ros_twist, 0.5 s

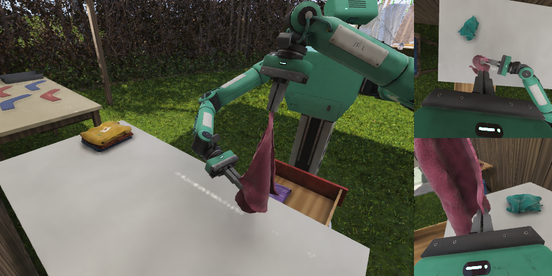R 736 -23 993, 19 94 -28, 98 -20 0, 3. L 698 20 1259, 31 -3 -95, -8 -100 0, 3. Base. Camera 1222 220 1461, -68 -54 -49, -64 77 3

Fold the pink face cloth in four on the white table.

right_twist: {linear: {x: -0.061, y: -0.100, z: 0.059}, angular: {x: -0.36, y: 0.05, z: 0.07}}
right_gripper: {position: 0.000}
left_twist: {linear: {x: -0.036, y: 0.031, z: -0.011}, angular: {x: 0.00, y: -0.03, z: -0.61}}
left_gripper: {position: 0.002}
cmd_vel: {linear: {x: 0.000, y: 0.000}, angular: {z: 0.000}}
